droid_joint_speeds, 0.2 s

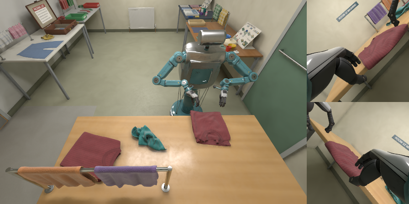R joints 26 45 -54 139 -14 -58 55, 443 -96 848, 48 20 -85, 78 35 52, 40, tips 15 20 125, 21 74 126, 4 75 125. L joints 42 55 -75 141 -23 -69 79, 444 141 846, 51 -13 -85, -83 20 -52, 42, tips 15 -18 124, 21 -75 125, 4 -76 125. Torso joints 234. Base. Camera 1320 -480 1793, -70 0 -72, 0 100 -1

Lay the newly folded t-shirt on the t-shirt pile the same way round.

[-0.59, -0.02, 0.16, -0.19, -1.10, 0.57, 0.52, 0.52, 0.000, -0.009, 0.000, 0.000, 0.008, 0.000, 0.000, 0.008, 0.000, -0.36, -0.09, -0.09, -0.27, -1.04, 0.28, 0.39, 0.51, 0.001, 0.007, 0.000, 0.000, -0.006, 0.000, 0.000, -0.010, 0.000, 0.000, 0.000, 0.000, 0.00]
